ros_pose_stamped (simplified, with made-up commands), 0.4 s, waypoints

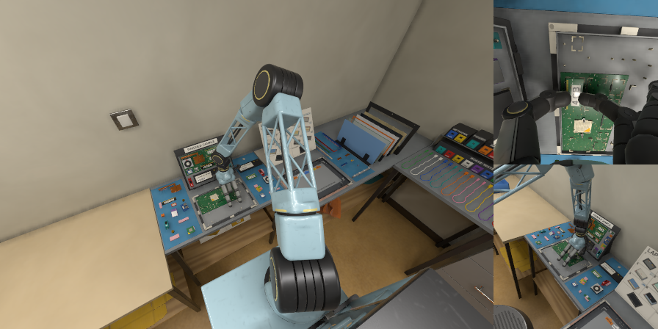R 673 -20 18, 0 0 -100, -100 -4 0, 11, tips 0 -20 158, 30 124 157, 0 14 160, -30 125 157. Base. Camera 12 168 934, 62 -30 -72, -44 -90 0
pose: {position: {x: 0.6730, y: -0.0202, z: 0.0178}, orientation: {x: 0.720, y: -0.694, z: 0.000, w: 0.001}}
gripper: {position: 0.0105}
thumb: {thumb_x: 0.0000, thumb_y: -0.0196, thumb_z: 0.1578}
index: {index_x: 0.0303, index_y: 0.1244, index_z: 0.1569}
middle: {middle_x: 0.0000, middle_y: 0.0143, middle_z: 0.1601}
ring: {ring_x: -0.0303, ring_y: 0.1249, ring_z: 0.1569}
base: {forward: 0.0000, left: 0.0000, turn_left: 0.000}

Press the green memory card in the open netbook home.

pose: {position: {x: 0.6732, y: -0.0176, z: 0.0110}, orientation: {x: 0.720, y: -0.694, z: 0.000, w: 0.001}}
gripper: {position: 0.0000}
thumb: {thumb_x: 0.0000, thumb_y: -0.0135, thumb_z: 0.1580}
index: {index_x: 0.0303, index_y: 0.1245, index_z: 0.1568}
middle: {middle_x: 0.0000, middle_y: 0.0063, middle_z: 0.1601}
ring: {ring_x: -0.0303, ring_y: 0.1243, ring_z: 0.1566}
